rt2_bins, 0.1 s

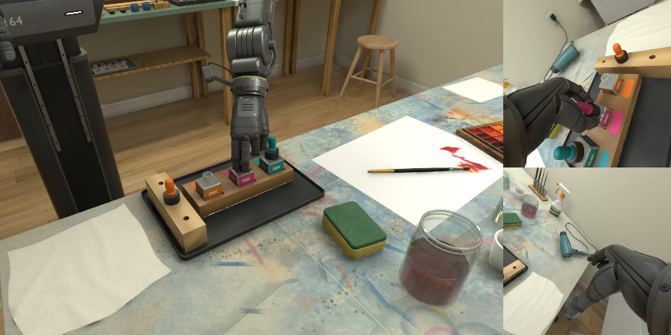R 570 -141 347, 0 0 -100, 100 0 0, 81, tips 13 -10 103, 18 89 104, 3 90 105, -11 90 102, -24 88 86. L 573 157 78, 0 0 -100, -76 65 0, 23, tips 15 -21 104, 20 -58 105, 5 -56 105, -8 -36 47, -18 -36 42. Base. Camera 1001 -169 442, -64 52 -57, 63 77 -1

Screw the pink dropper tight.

0 128 128 128 128 128 128 0 128 128 128 128 128 128 128 128 128 128 128 128 128 128 128 128 128 130 128 128 128 162 128 130 128 128 126 128 128 125 128 128 128 128 128 128 128 128 128 128
